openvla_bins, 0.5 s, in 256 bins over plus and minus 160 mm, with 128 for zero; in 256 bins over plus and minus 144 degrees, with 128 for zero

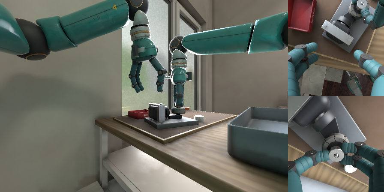R 134 43 424, 0 100 1, 28 -1 96, 13, tips 0 -17 128, 12 14 130, -12 12 130. L 16 -29 371, 16 95 26, 77 5 -64, 66, tips 0 42 146, 12 -41 147, -12 -41 146. Base. Head 8 0. Camera 112, 0 -100 0

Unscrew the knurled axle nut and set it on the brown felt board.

129 128 128 128 76 128 0 128 128 128 128 128 128 128 128 128 128 128 128 128 128 128 135 128 128 128 128 128 128 128 128 128 128 128 128 128 128
